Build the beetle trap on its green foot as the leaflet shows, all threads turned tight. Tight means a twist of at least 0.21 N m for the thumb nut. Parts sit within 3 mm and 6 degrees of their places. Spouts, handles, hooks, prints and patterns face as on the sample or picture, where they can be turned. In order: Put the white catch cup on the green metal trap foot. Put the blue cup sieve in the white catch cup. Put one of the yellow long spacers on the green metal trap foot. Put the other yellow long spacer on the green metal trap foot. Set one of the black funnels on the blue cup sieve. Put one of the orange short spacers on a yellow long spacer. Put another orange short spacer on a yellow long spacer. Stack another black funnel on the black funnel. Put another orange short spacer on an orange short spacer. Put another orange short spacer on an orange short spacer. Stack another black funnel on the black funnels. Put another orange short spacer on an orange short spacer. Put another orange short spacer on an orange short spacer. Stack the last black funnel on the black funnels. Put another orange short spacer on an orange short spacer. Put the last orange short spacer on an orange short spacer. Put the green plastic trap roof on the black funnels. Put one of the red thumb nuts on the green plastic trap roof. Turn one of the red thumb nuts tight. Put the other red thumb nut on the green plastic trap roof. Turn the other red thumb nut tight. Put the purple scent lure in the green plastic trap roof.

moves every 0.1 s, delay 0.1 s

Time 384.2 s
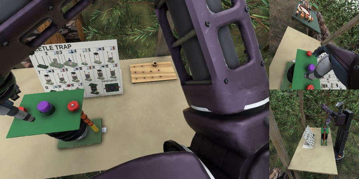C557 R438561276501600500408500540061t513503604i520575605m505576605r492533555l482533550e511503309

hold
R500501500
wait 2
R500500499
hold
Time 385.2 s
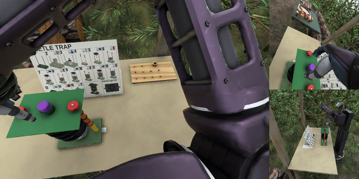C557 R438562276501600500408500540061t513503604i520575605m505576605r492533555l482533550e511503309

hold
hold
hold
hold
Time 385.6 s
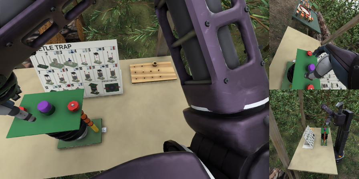C557 R438562276501600500408500540061t513503604i520575605m505576605r492533555l482533550e511503309

done
